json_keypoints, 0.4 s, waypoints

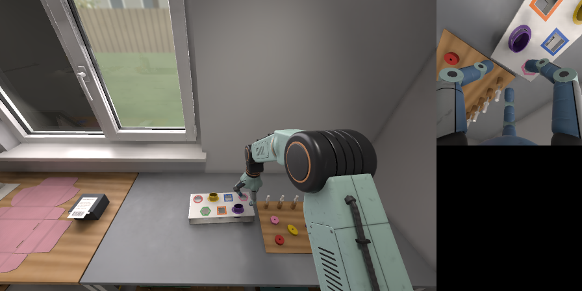R 550 89 156, -2 1 -100, 99 17 -1, 56, tips 0 -36 146, 32 18 146, -31 18 147. Base. Camera 57 213 799, 81 3 -58, 4 -100 0
{"arm": {"points": [551.6, 88.6, 276.1, 512.0, 82.9, 156.7, 587.2, 95.9, 155.6], "thumb": [0.0, -36.0, 146.4], "index": [31.6, 18.0, 146.1], "middle": [-31.3, 18.1, 146.6]}, "base": [0.0, 0.0, 0.000]}

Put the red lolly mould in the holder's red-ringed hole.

{"arm": {"points": [502.5, -53.1, 275.8, 464.3, -64.0, 156.2, 538.1, -42.4, 155.4], "thumb": [0.0, -36.2, 146.4], "index": [31.8, 18.2, 146.2], "middle": [-31.5, 18.4, 146.6]}, "base": [-0.2, 0.1, 0.000]}
